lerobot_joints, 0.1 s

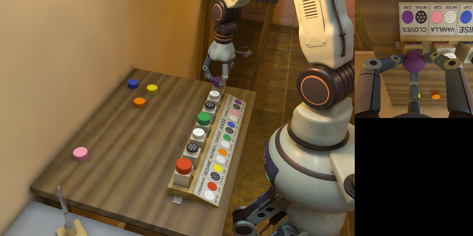R joints 50 15 127 9 34 -102, 226 -285 956, -1 1 -100, 71 70 0, 35, tips 0 -27 146, 23 13 146, -20 12 146. Torso joints 289. Base. Camera 351 750 1570, 1 -79 -61, -100 -5 4
{"j1.pos": 50.0, "j2.pos": 14.9, "j3.pos": 127.4, "j4.pos": 9.0, "j5.pos": 34.3, "j6.pos": -102.2, "grip.pos": 25, "thumb_x.pos": 0.0, "thumb_y.pos": -26.9, "thumb_z.pos": 145.8, "index_x.pos": 23.3, "index_y.pos": 13.5, "index_z.pos": 145.8, "middle_x.pos": -20.3, "middle_y.pos": 11.6, "middle_z.pos": 145.7, "t1.pos": 288.7, "forward.pos": 0.0, "left.pos": 0.0, "turn_left.pos": 0.0}

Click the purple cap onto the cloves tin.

{"j1.pos": 49.8, "j2.pos": 16.8, "j3.pos": 127.6, "j4.pos": 9.5, "j5.pos": 32.6, "j6.pos": -102.6, "grip.pos": 14, "thumb_x.pos": 0.0, "thumb_y.pos": -6.3, "thumb_z.pos": 136.9, "index_x.pos": -3.0, "index_y.pos": -1.7, "index_z.pos": 130.9, "middle_x.pos": 4.0, "middle_y.pos": -3.1, "middle_z.pos": 131.7, "t1.pos": 288.7, "forward.pos": -0.2, "left.pos": 0.0, "turn_left.pos": 0.0}
